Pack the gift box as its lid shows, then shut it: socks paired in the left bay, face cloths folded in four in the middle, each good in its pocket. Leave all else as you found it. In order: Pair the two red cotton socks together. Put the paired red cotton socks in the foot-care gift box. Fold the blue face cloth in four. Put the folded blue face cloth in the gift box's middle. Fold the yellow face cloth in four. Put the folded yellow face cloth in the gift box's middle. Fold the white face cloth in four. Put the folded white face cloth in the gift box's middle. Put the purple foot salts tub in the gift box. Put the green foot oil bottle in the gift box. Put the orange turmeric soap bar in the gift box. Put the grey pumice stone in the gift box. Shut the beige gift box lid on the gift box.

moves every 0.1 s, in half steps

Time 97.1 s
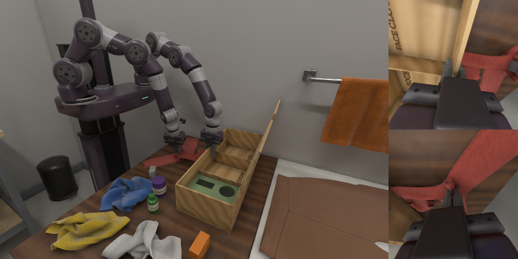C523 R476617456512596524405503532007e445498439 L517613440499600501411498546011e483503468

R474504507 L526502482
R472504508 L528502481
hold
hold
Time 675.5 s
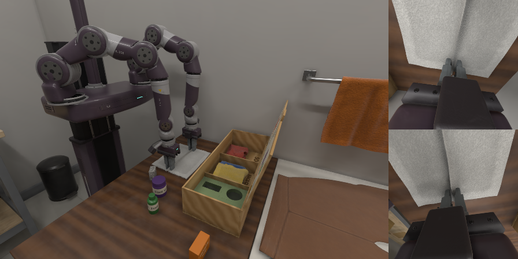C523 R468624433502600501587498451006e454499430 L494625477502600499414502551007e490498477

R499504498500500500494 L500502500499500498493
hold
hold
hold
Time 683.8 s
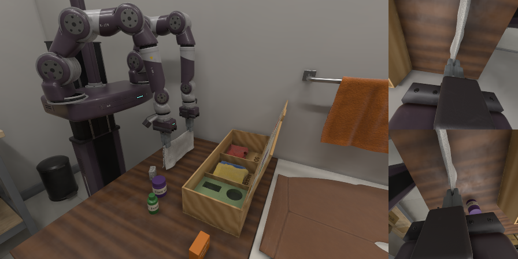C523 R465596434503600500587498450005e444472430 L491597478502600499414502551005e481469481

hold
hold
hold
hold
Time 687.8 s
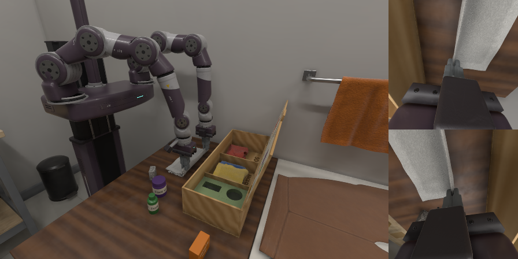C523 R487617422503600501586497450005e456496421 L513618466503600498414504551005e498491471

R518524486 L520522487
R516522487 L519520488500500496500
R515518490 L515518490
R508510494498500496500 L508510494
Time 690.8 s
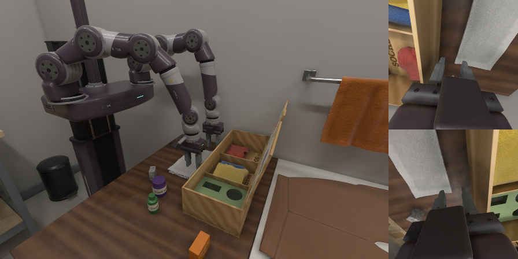C523 R496610416504600500585496448040e457493417 L521611460505600498412506547040e499486469

R484466495500508500500 L491476496498486501500
R477464491500512500500 L489476492498482501500
R472464490500518500500 L486478491498476501500
R467464488501520502505 L483476489498474501505
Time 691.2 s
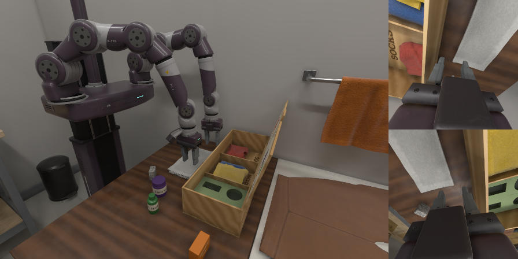C523 R493603415505600499582496442043e454485416 L520607459505600498408506538043e497482468

R464466487501522502500 L482478487498470501500
R462466488501524502500 L482478487498466501503
R459468487501526502500 L480482488498466501500
R459472487502528499503 L479482486498464501503
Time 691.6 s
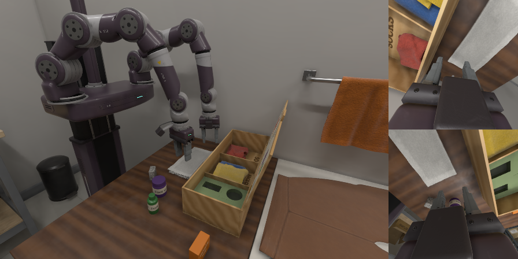C523 R485596413504600499571497429045e450477414 L517602457505600498401506515051e494478467

R464476487502526499500 L479486486496464502500
R465478489501526502500 L480488488496464502500
R466482491501524502500 L480492488498466501500
R466484491501524502500 L482492487498466501503
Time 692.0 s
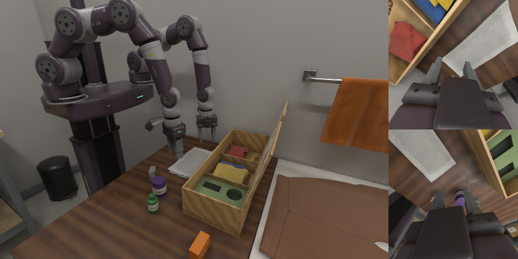C523 R477591410504600500554497416048e446471413 L512600454505600498401505486054e492475464

R466484491501526502500 L482494487498466501500
R469484492501526502503 L480496488498468501500
R467486493500526500500 L481496490496468502500
R467486493500526500500 L481496490496466502503
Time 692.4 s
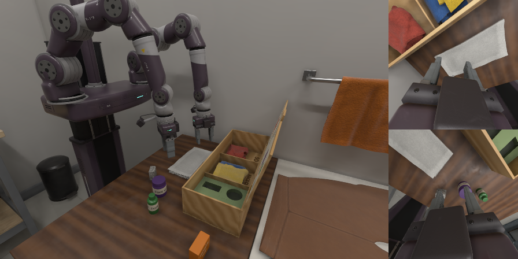C523 R471588408503600499537498407051e442467411 L509599451505600497407504463057e490474462

R468488494501526502500 L481496490498466501500
R469488493501526502503 L482496487498468501500
R469490492501528502500 L482496487498468501500
R467490493500528500500 L482496487498466501500
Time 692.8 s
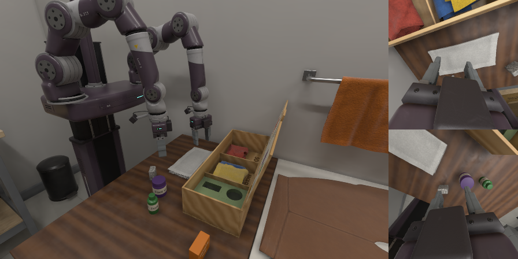C523 R464586407503600499518499402054e439463410 L506599449505600497419502442060e487473460

R468492494500528500500 L481498490499466503500
R470494495501526502500 L482498491499468503503
R472494494501526502500 L483498489498470501500
R473494496500526500503 L483498489498470501500
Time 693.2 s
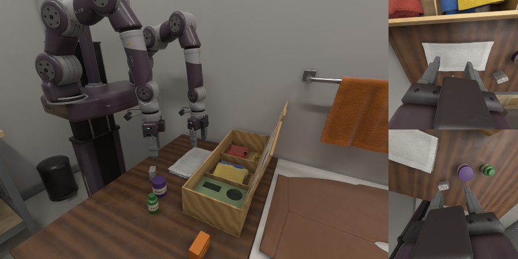C523 R458585405502600499499499400054e437461409 L502598447504600498435501424063e485473458

R471496497500524500500 L484498490498470501500
R476498497500522500500 L485498492498472501500
R483498498500514500500 L488498495498484501500
hold
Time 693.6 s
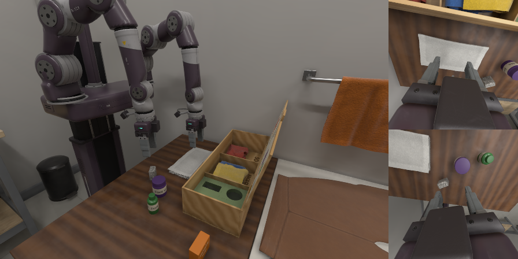C523 R454585405502600499483499401057e435460408 L500598445504600498450500413063e484473456

hold
L498500501500500500500
hold
L498498501
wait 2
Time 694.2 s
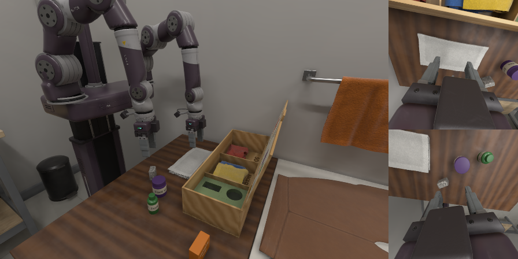C523 R454585405502600499483499401057e435460408 L500598445504600497450500413063e484473456

hold
L499518498
L501540497
L503554496
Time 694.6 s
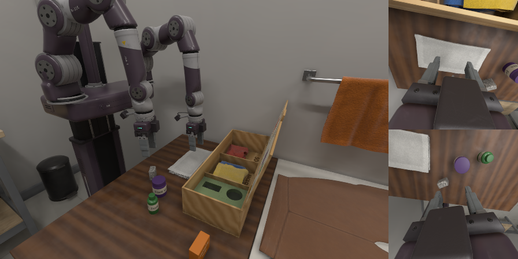C523 R454584405502600499483499401057e435460408 L500604444504600498450500413063e485477455

L503556494
L502558495
L502554495
L502552495
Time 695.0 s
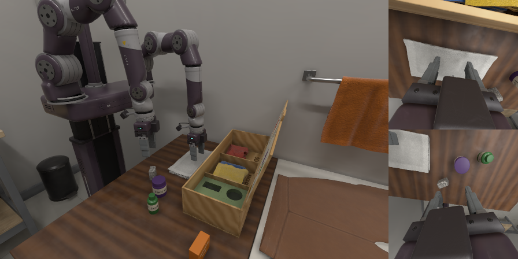C523 R454585405502600499483499401057e435460408 L501616443503600498450500413063e488488452

L500546496
L501526497
hold
L500498500
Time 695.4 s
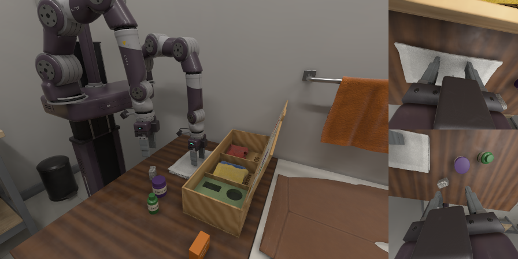C523 R454585405502600499483499401057e435460408 L501621442504600497450500413063e488495452

Re500500500 L496498502500500500500e507500496
hold
hold
hold
hold
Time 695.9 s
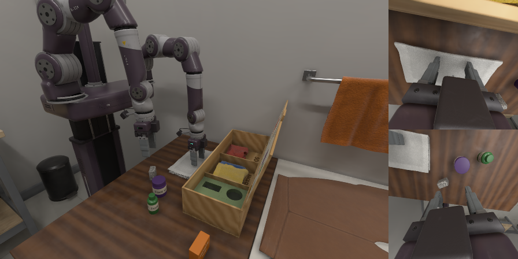C523 R454585405502600499483499401057e435460408 L501621442503600497450499413063e489495451

L498502501
L500508500
L498510501
L498510501
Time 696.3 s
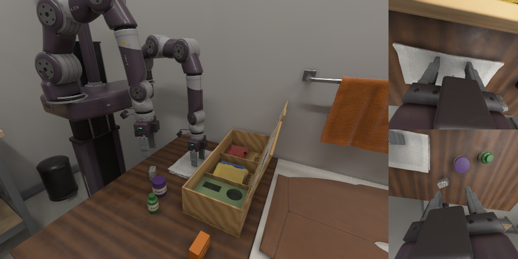C523 R454585405502600499483499401057e435460408 L501623442503600498450499413063e489496451

L500510500
L498510501
L496510502
L498496501
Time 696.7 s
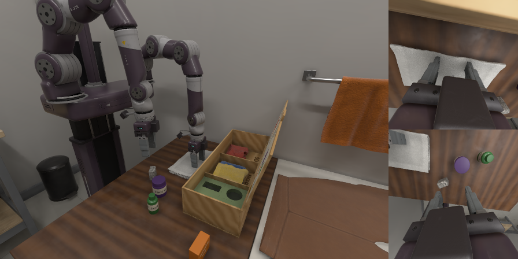C523 R453584405502600499483499401057e435460408 L502624442504600497450499413063e489498451

hold
hold
hold
hold
hold
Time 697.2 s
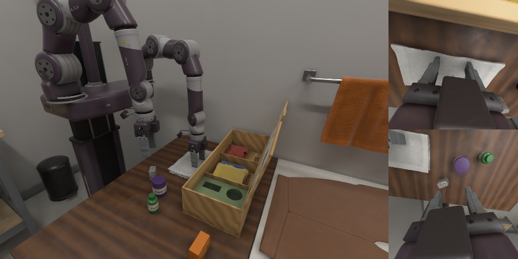C523 R454585405502600499483499401057e435460408 L502624442504600497450500413063e489497451

L496500502
L496502502
hold
L496504502
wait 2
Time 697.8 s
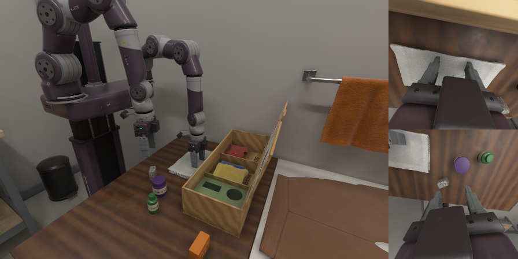C523 R454584405502600499483499401057e435460408 L502624442504600497450499413063e489498451

hold
L496502502500500500490
L496502502500500500490
hold
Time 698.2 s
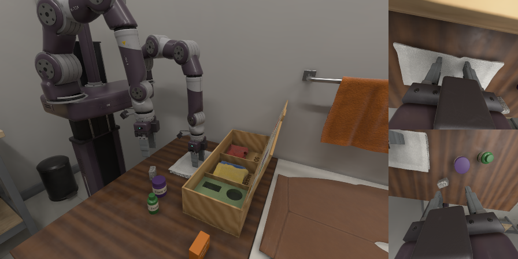C523 R454585405502600499483499401057e435460408 L502624442504600497450499413053e489498451

L496504502
L496504502500500500490
L496502502500500500490
L498502501500500500490
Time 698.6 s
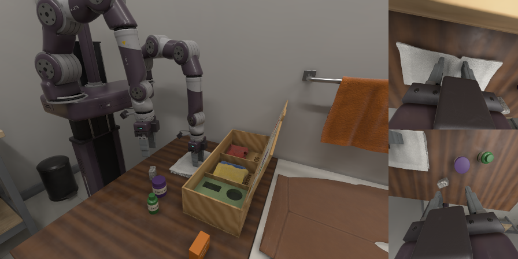C523 R454585405502600499483499401057e435460408 L502624442504600497450499413044e489498451

L498504501500500500490
hold
L496504502500500500503
L496504502500500500490
L496502502500500500490
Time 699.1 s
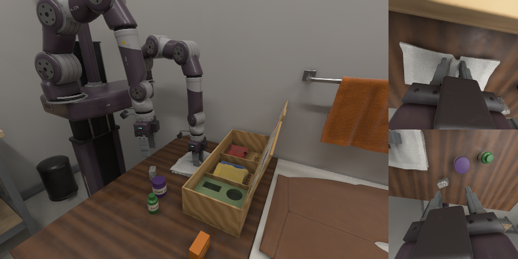C523 R454585405502600499483499401057e435460408 L502625442504600497450499413026e489498451

hold
L498504501
L498504501500500500490
L498504501500500500490
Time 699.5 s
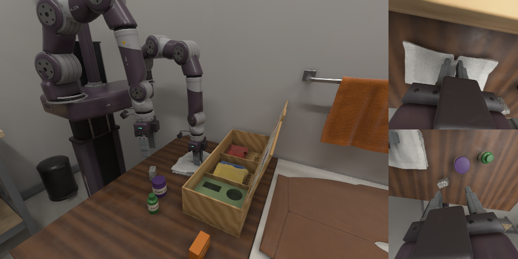C523 R454584405502600499483499401057e435460408 L502624442504600497450499413019e489498451

L496504502
hold
L496504502500500500491
hold
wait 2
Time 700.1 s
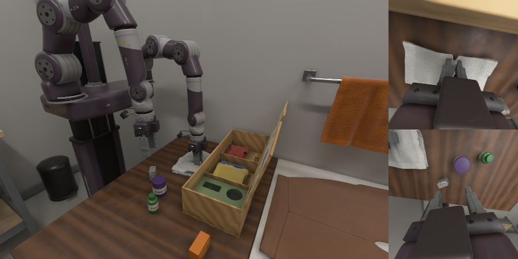C523 R454585405502600499483499401057e435460408 L502624442504600497450499413014e489498451

L496504502500500500493
hold
L496504502500500500494
L496504502500500500494
L496504502500500500494
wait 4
L496496502
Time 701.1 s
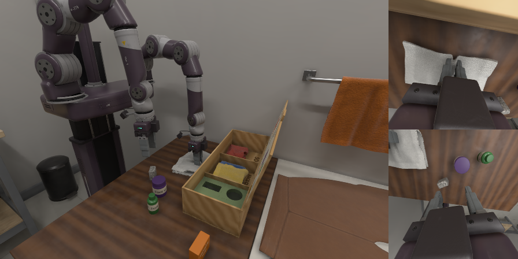C523 R454585405502600499483499401057e435460408 L502624442504600497450499413013e489498451

L496486502501498502500
L496478500
L496468500500500500500
L496458500
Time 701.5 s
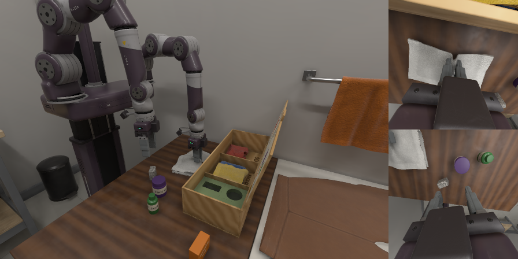C523 R454585405502600499483499401057e435460408 L501619442503600497450499413013e489494451

L497450499
L499440498500502500500
L499432498
L497426499500502500500
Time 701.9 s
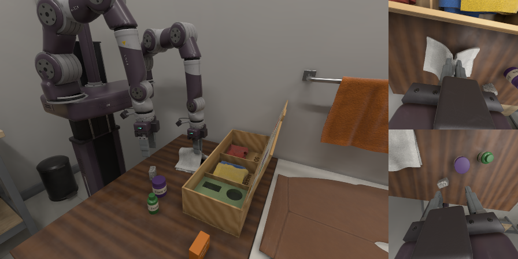C523 R454585405502600499483499401057e435460408 L501608442504600497450500414013e486483453

L497424499500504500500
L497426499
L498428496500502500500
L499432494500504500500
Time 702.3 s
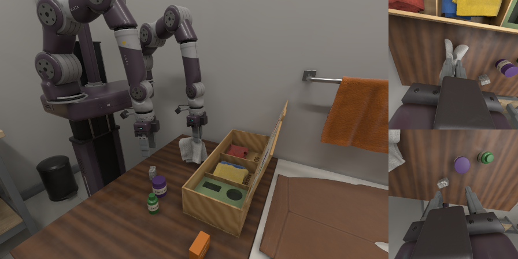C523 R454585405502600499483499401057e435460408 L501591441504600497448499415013e482469456

L501436493500504500500
L503438489500506500500
L503440485499506498500
L506442481499506498500
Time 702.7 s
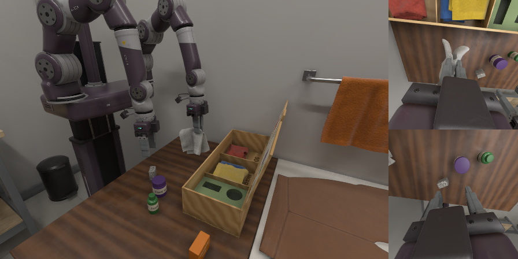C523 R454585405502600499483499401057e435460408 L502579438505600496444499417013e476459460

L506446481499506498500
L507448478499506498500
L508450476499508498500
L509454475499508498500
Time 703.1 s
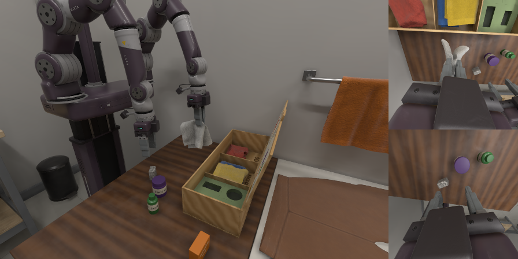C523 R454585405502600499483499401057e435460408 L504568433506600495440500420013e471453462

L509456475498508496500
L509458477496506497500
L507464478497506499500
L502478487499504498500
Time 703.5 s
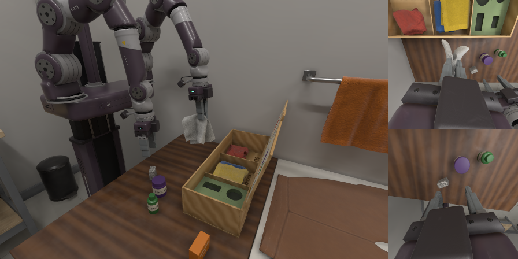C523 R454585405502600499483499401057e435460408 L506560429507600493436499423013e468450463

hold
hold
hold
hold
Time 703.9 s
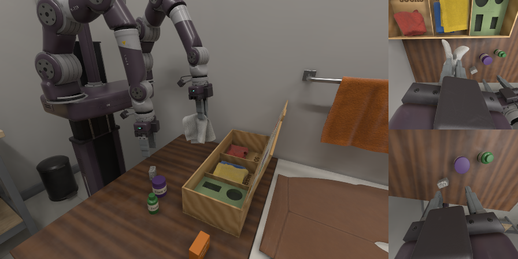C523 R454585405502600499483499401057e435460408 L506560428508599493436500423013e468449463

hold
hold
L499500503
hold
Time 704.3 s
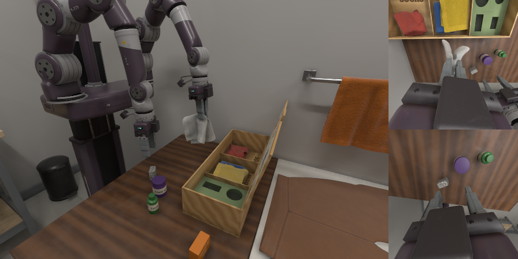C523 R454585405502600499483499401057e435460408 L506560429508599493436500423013e468449463

hold
hold
hold
hold
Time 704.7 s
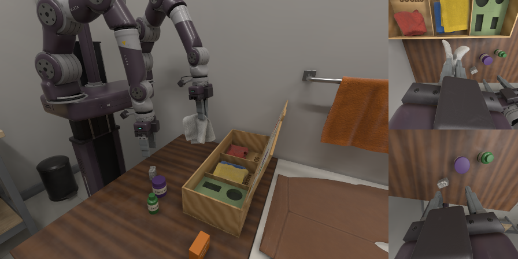C523 R454585405502600499483499401057e435460408 L506560429508599493436500423013e468449463

hold
hold
B504500500
B515500500
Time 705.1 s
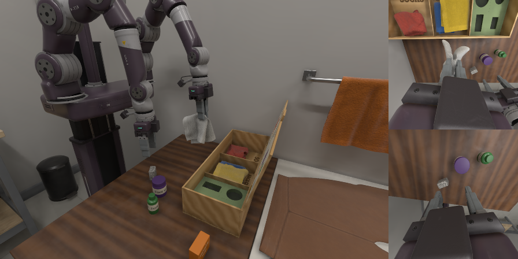C523 R454584404502600499483499401057e435460408 L507560428508599493436500423013e469449463

B529500500
B539500501
B538500501
L505502497501500502500 B529500500
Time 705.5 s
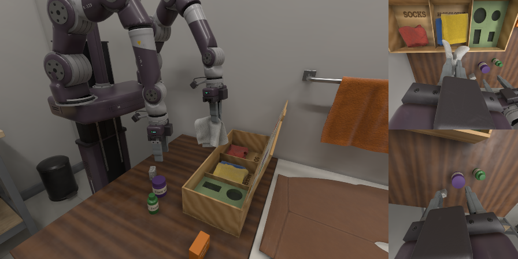C523 R469585396501600499484499401057e447460401 L521561420507600493436500423013e481450456

hold
hold
hold
hold
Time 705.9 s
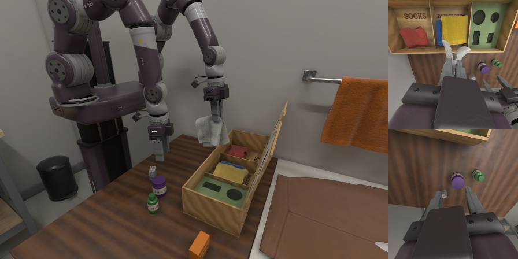C523 R467584397502600499484499401057e449459400 L520559421508599493436500423013e483449455

hold
hold
hold
hold
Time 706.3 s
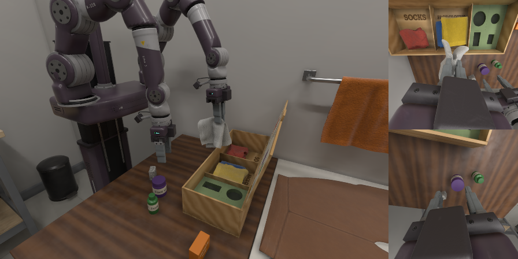C523 R469585396502600499483499401057e450460400 L522561420507600493436499423013e483450454

hold
hold
hold
hold
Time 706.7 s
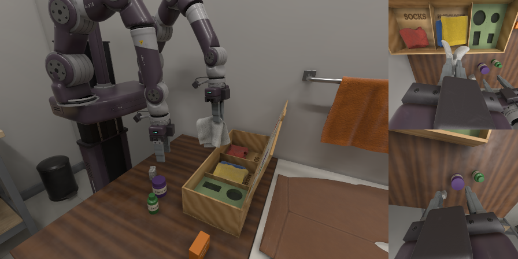C523 R469584396502600499484499401057e450460400 L521560420507599493436500423013e483449454

hold
hold
hold
hold
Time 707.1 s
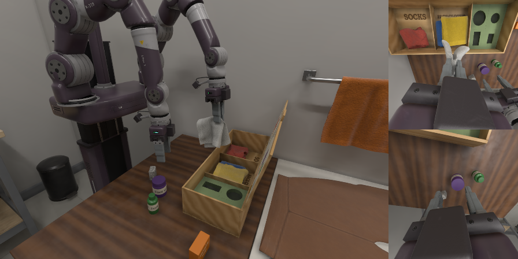C523 R469584396502600499483499401057e450460400 L521560420507599493436500423013e483449454

hold
hold
L510500484490504507500
L519500467482508516500
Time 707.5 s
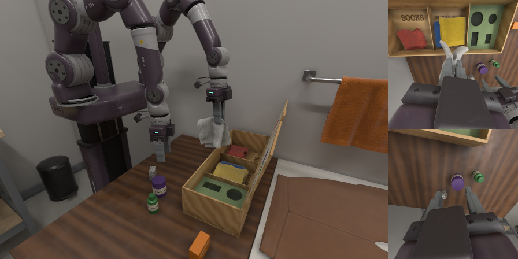C523 R469584396502600499484499401057e450460400 L523560418504599489435494424012e484450454

L523502458475510522500
L522504457473508521500
L520510460471508522500
L517518464471506522500
